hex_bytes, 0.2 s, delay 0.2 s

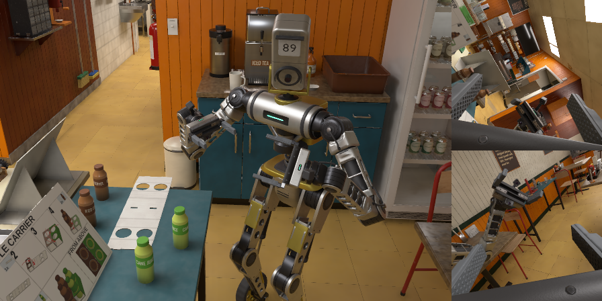R -18 589 1314, 58 7 -82, -81 19 -55, 110. L 115 553 1104, -94 -21 26, 32 -80 52, 110. Base. Camera 1744, 0 44 90, 100 -1 0

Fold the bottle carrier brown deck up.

8008008008008008000008038017FC8008008000008527F7789
